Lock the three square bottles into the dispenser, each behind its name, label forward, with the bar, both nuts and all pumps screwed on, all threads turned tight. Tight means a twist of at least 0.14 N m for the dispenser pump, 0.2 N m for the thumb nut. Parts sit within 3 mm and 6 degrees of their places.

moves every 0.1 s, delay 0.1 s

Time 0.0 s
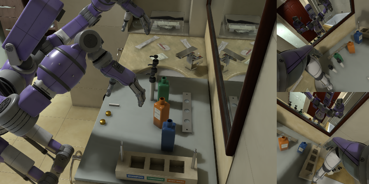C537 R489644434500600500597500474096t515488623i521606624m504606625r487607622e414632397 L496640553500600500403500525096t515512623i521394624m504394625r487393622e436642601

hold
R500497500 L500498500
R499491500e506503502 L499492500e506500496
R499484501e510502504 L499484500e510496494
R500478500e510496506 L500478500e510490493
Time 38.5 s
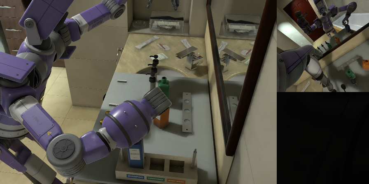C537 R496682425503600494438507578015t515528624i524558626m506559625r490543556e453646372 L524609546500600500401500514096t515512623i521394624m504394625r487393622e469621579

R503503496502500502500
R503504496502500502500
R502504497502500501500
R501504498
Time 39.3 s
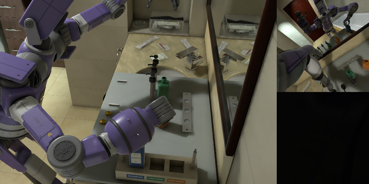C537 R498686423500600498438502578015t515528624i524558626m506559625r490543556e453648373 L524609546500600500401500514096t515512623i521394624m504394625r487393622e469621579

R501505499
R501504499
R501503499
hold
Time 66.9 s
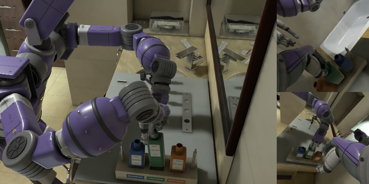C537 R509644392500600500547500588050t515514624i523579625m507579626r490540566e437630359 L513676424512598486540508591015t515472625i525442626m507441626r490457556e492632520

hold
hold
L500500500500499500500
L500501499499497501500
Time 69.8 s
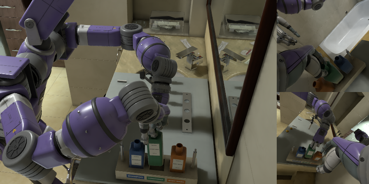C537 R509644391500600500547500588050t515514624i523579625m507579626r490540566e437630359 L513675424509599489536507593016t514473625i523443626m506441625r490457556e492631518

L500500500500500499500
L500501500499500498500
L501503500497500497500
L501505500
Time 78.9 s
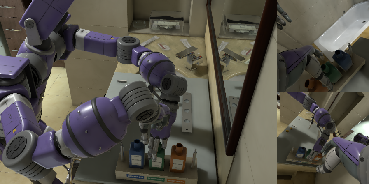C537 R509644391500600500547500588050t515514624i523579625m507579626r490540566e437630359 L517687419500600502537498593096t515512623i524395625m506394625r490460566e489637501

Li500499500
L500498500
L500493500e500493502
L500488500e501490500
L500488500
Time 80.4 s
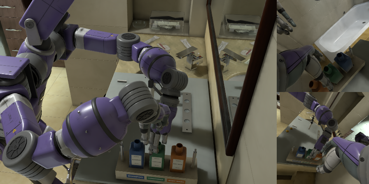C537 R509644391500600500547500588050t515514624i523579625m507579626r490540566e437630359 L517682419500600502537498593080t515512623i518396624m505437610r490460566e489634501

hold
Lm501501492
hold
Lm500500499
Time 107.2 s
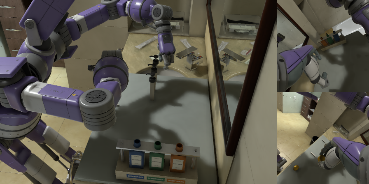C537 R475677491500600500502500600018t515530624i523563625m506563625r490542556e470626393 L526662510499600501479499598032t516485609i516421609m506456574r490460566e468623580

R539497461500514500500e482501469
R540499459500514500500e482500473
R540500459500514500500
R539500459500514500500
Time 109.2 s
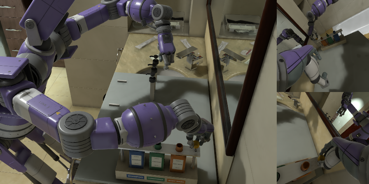C537 R549682415499600500580501561018t517530625i523564625m505563625r490543555e461632378 L526662510499600501479499598032t516485609i516421609m506456574r490460566e468623580

R500500501500500499500t500512496i499493498
R500500501
hold
hold
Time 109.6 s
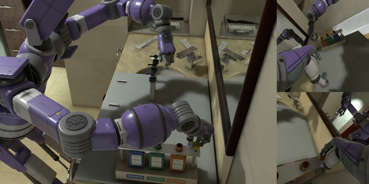C537 R549682415500600500580500561018t517530624i523563625m505563625r490543555e461633378 L526662510499600501479499598032t516485609i516421609m506456574r490460566e468623580

hold
Rt499512496i500494498
R500500500
R500502500
R500504500
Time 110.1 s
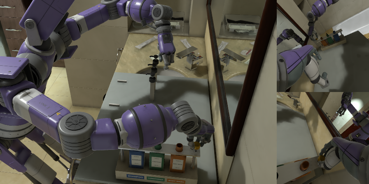C537 R549682416500600500580500561018t516530624i524563625m505563625r490543555e461633378 L526662510499600501479499598032t516485609i516421609m506456574r490460566e468623580

R500505500
R500505500
R500505500
R500505500
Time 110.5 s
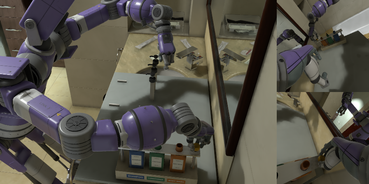C537 R549684416500600500580500561018t515530624i524562625m505563625r490543555e461634378 L526662510499600501479499598032t516485609i516421609m506456574r490460566e468623580

R500504500
R500504499
R500503499
hold
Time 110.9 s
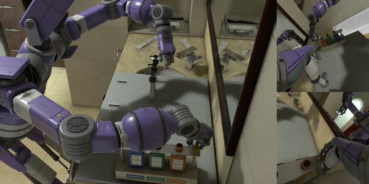C537 R549686416500600500579500561018t516530624i524563625m505563625r490543555e461635378 L526662510499600501479499598032t516485609i516421609m506456574r490460566e468623580

hold
hold
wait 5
R500500499500508500500
R500500499500516500500
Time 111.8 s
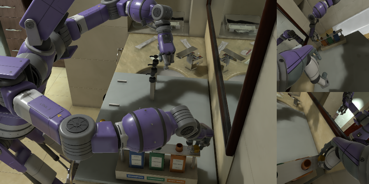C537 R549686416500600500580500560018t516530624i524563625m505563625r490543555e461634378 L526662510499600501479499598032t516485609i516421609m506456574r490460566e468623580

R500499499500519500500
R500500499500519500500
R500500499500519500500
R500499499500519500500
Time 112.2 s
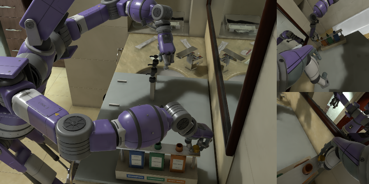C537 R549686416500600500593500536018t516530624i524563625m506563625r490543555e459631376 L526662510499600501479499598032t516485609i516421609m506456574r490460566e468623580

R500500499500519500500
R500500500500519500500e502491503
R500499500500519500500
R500500500500519500500
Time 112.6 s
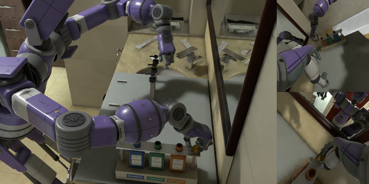C537 R549686416500600500600500509018t516530624i524563625m506563625r490543555e460628377 L526661510499600501479499598032t516485609i516421609m506456574r490460566e468623580

R500500500500520500500
R500499500500520500500
R500500500500519500500
R500500500500519500500
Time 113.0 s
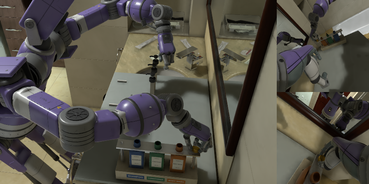C537 R549686416500600500598500480018t516530624i524563625m506563625r490543555e462628380 L526662510499600501479499598032t516485609i516421609m506456574r490460566e468623580

R500500500500519501500e509497512
R500500500500519501500
R500499500500519500500
R500499500500519500500
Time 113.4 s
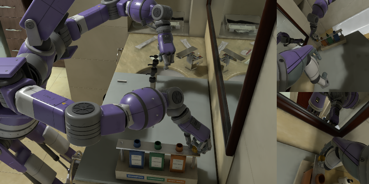C537 R549686416500600500589500454018t515530624i524563625m506563625r490543555e466627385 L526662510499600501479499598032t516485609i516421609m506456574r490460566e468623580

R500500500500519500500
R500500500500519500500e509497516
R500499500499519500500
R500499500499519500500
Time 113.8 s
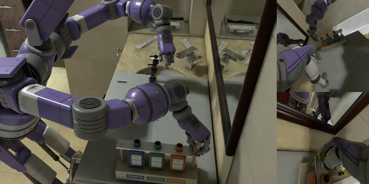C537 R550686416500600500572500431018t515530624i524562625m505563625r490543555e470626392 L526661510500600501479499598032t516485609i516421609m506456574r490460566e468623580

R500500500500518500500
R500500500500519500500
R500500500500519501500t502512497i498494498m501493497
R500500500500518501500
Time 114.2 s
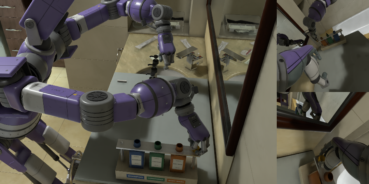C537 R550686416500600500550500414018t515530624i524562625m506563625r490543555e473628399 L526662510499600501479499598032t516485609i516421609m506456574r490460566e468623580

R500499500500511500500
hold
hold
R500497500t501510498i499496499m500495498
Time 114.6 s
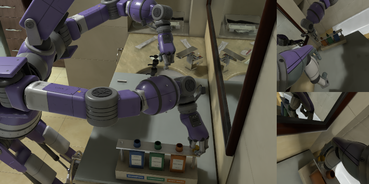C537 R550686416500600500538500408018t516529624i523562625m507563625r490543555e474629402 L526662510499600501479499598032t516485609i516421609m506456574r490460566e468623580

R501495499500499500500t500503500i500499500m500498500
R501495498500493499500t500499500i500501500m500501500
R501496499500483499500i500501500m500501500e493493482
R500498499500470500500t500499499i500502499m500502499e487492471
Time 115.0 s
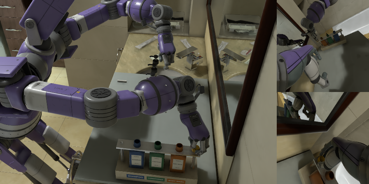C537 R550685416500600500549500413022t515527625i524563625m507564625r490543555e473627399 L526662510499600501479499598032t516485609i516421609m506456574r490460566e468623580

R499500499500459500500i500503500m500503500
R500500499500453500500t500495500i500506500m500506500r500499502
R499501500501451500500t500495500i500506501m500506500r500499505e479502465
R499501500501452500500t500496500r500499505
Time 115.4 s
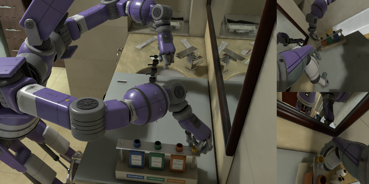C537 R550685416500600500591500459031t515523624i524569625m507569625r490542557e465626384 L526662510499600501479499598032t516485609i516421609m506456574r490460566e468623580

R500500500501452500500t500499500r500499505
R500501499501454500500i500501500r500499505
R500501499501456500500r500499505
R500501499501458499500r500499504
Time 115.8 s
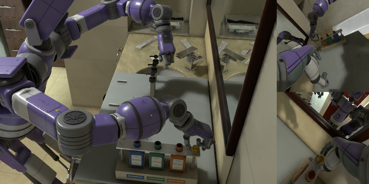C537 R550685415499600500597501525034t515522624i524571625m507571625r490541564e460630377 L526662510499600501479499598032t516485609i516421609m506456574r490460566e468623580

R501501500501458499500r500499502
R500501500500458500500
R500501500500458500500
R500500500500462500500
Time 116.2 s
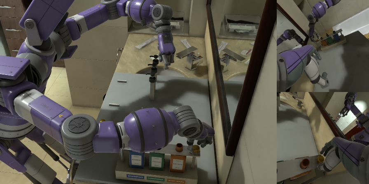C537 R550685415500600500565500576034t515522624i524571625m507571625r490540566e464637383 L526662510500600501479499598032t516485609i516421609m506456574r490460566e468623580

R500500501500477500500
R500500501
R500501499499499500500
hold
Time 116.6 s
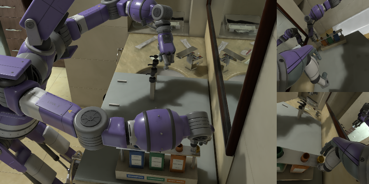C537 R550685416500600500548500588034t515522624i524571625m507571625r490540566e468638389 L526662510500600501479499598032t516485609i516421609m506456574r490460566e468623580

R500500500
hold
hold
R500501500t500503500i500496500m499497500
R500503500t500504500i500495500m499496500
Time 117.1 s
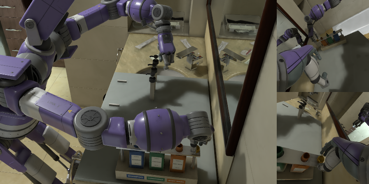C537 R550685416500600500548500588034t515522624i524571625m507571625r490540566e468638389 L526662510499600501479499598032t516485609i516421609m506456574r490460566e468623580

Rt500504500i500495500
Rt499504500i500495500m500496500
Rt499503500i500495500m500496500
R500500500500501500500t500503500i500495500
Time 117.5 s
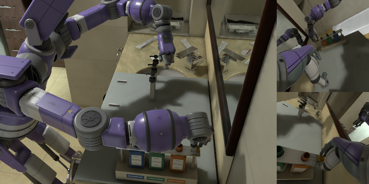C537 R550686416500600500548500588023t515527624i524565626m506566625r490540566e468638389 L526662510499600501479499598032t516485609i516421609m506456574r490460566e468623580

R500500500500506500500t500501500i500500499m500496500e495496491
R500500500500513500500t500499500i500501499m500496500
R500500499500523500500i500501500
R500500499500532500500t501505499i499496500m500500499
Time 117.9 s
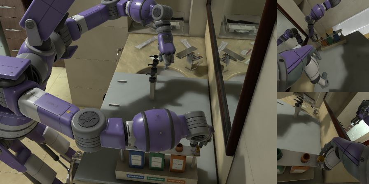C537 R550686416500600500559500581022t515527624i524565625m506563625r490540566e465636384 L526662510499600501479499598032t516485609i516421609m506456574r490460566e468623580

R499500500501536499500t501511498i499493499m500498498r500500497
R499499500501536499500t501515497i499491498m500496498
R500499500501536499500t502513497m500495498r500500497e493480492
R501499501500536500500i499491498m500494498r500500497
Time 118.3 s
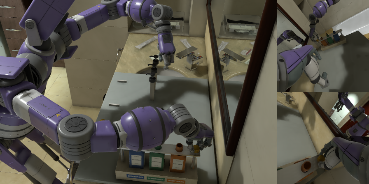C537 R550686415500600500591500541018t514530624i524563626m506563625r490540564e459631377 L526662510499600501479499598032t516485609i516421609m506456574r490460566e468623580

R500499501500537500500t503512496r500500497
R501499501501537500500t503513496r500500497
R501499501501537500500t504513496r500500497
R501499501500537500500
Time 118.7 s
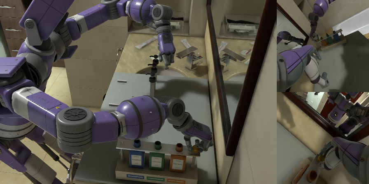C537 R550686415500600501599500489017t513529624i525562626m506561624r490540560e462626380 L526662510499600501479499598032t516485609i516421609m506456574r490460566e468623580

R501499501500537500500i498493498r500501497e515494522
R501499501500538500500
R501498501500537500500
R501498501500536501500t505515496m500497499r500501499
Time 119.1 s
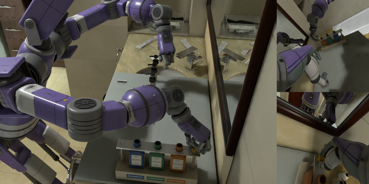C537 R550686415501600501579500439018t513528624i524561626m506561624r490541557e468625389 L526661510500600501479499598032t516485609i516421609m506456574r490460566e468623580

R501499501500536501500
R501499501500535501500e516501537
R501499501500523500500t506515496i499494498r500501499
R501498501
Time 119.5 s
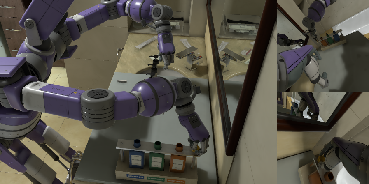C537 R550686416501600500541500409018t513528624i524561626m506561625r490542556e474626402 L526662510500600501479499598032t516485609i516421609m506456574r490460566e468623580

hold
hold
R501497501t505511497i499495498m500497499
R501496500500499501500t502504499i500498499m500499499
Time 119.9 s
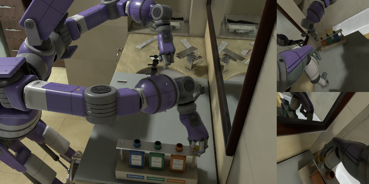C537 R550686416501600500539500408018t513528624i524562626m506562625r490543555e474626402 L526661510500600501479499598032t516485609i516421609m506456574r490460566e468623580

R501496500500493501500t500499500i500501500m500501500
R501497501500484500500t500499500i500501500m500501500
R500499500501470500500t500499500i500502500m500502500
R499501500501459501500t500498500i500503500m500503500
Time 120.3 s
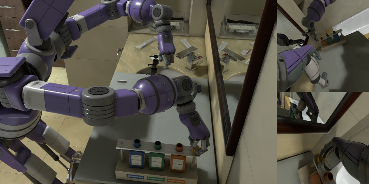C537 R550685416501600500560499420021t513527624i524563626m506563625r490543555e471625395 L526662510499600501479499598032t516485609i516421609m506456574r490460566e468623580

R499501500500453501500t500494500i500507500m500506500r500499502e478499461
R499501500500452500500t501494500i500508500m500507500r500499505
R499500500501452500500t501497500r500498508e480504470
R500499500501453500500t501500500r500498506
